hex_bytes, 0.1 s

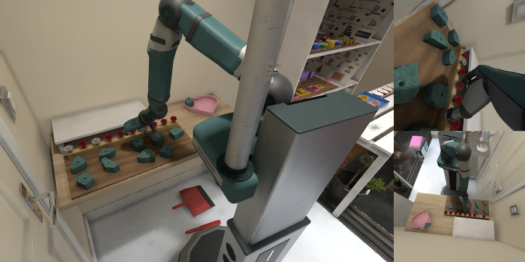R -248 639 777, -6 87 49, -99 0 -11, 47, tips 15 4 124, 15 88 125, 6 44 74. Base. Camera 734, 3 61 79, 100 -6 0

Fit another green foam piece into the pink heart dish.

8037FB81882683284D829800800800800800800800800800800800800
